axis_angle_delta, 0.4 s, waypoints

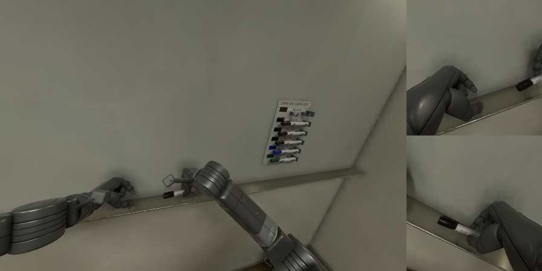R 630 -102 852, 23 15 -96, 97 -1 23, 3, tips 15 34 124, 16 59 125, 7 44 64, -10 41 58, -21 40 52. L 631 78 856, 29 -53 -80, -94 0 -34, 12, tips 15 -28 124, 15 -66 125, 7 -44 74, -10 -40 66, -21 -39 60. Base. Head -17 6. Camera 225 -27 1232, 89 -29 -35, -28 -96 8

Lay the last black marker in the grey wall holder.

right position: 0.0 0.1 0.2; rotation: -0.01 -0.95 0.32 1.2; gripper: 0.0; thumb: 0.1 1.0 -0.3; index: 0.1 -0.9 -0.3; middle: 0.0 0.1 -0.2; ring: 0.0 0.1 -0.1; little: 0.0 0.0 0.0
left position: 0.1 -0.1 0.0; gripper: 1.3; thumb: 0.0 0.0 0.0; index: 0.0 0.0 0.0; ring: 0.0 0.0 0.1; little: 0.0 0.0 0.0
base: 0.0 0.0 0.0
